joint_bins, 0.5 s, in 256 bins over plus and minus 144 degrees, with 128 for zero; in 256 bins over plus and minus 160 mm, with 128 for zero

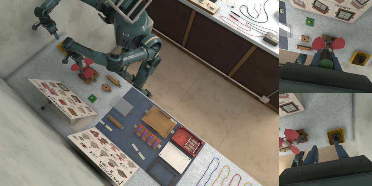R joints 123 56 -107 91 -72 100 24, 469 -324 291, 0 1 -100, 17 -98 -1, 56. L joints 116 4 -102 76 118 -88 79, 456 -43 262, 0 0 -100, 18 -98 0, 29. Torso joints 367. Base. Camera 599 780 1422, -25 -31 -92, -77 64 0

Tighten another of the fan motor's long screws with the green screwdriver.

128 128 128 128 128 128 128 130 131 128 122 130 133 133 176 2 128 128 128 128
